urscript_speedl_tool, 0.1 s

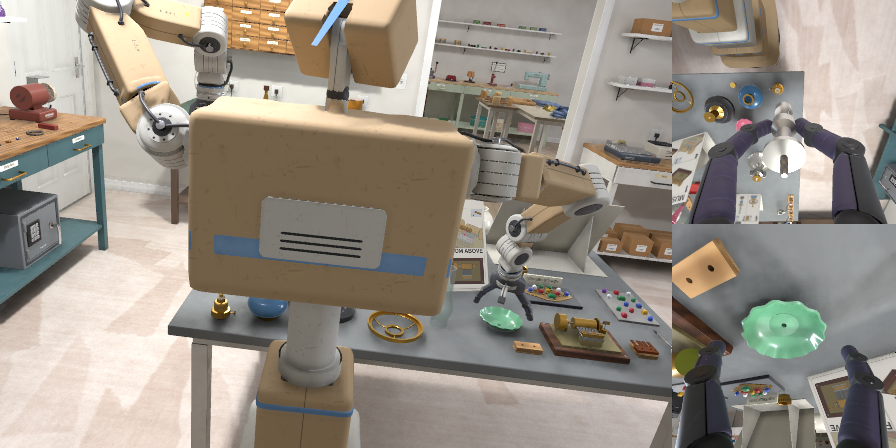R 544 693 1266, 20 91 38, -88 0 47, 126, tips 0 -75 146, 0 74 147. L -261 334 1169, 0 100 0, -100 0 4, 21, tips 0 19 146, 0 -19 146. Base. Camera 766, 4 36 93, 99 -10 0

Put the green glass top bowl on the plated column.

speedl(in_tool([-0.001, -0.004, 0.097, 0.00, 0.00, 0.00]), a=5) # right
rq_move(0) # right
set_thumb([0.000, 0.000, 0.000]) # right
set_index([0.000, 0.000, 0.000]) # right
speedl(in_tool([0.005, 0.001, -0.001, 0.00, 0.00, 0.00]), a=5) # left
rq_move(243) # left
set_thumb([0.000, 0.000, 0.000]) # left
set_index([0.000, 0.000, 0.000]) # left
set_base([0.000, 0.000, 0.00])
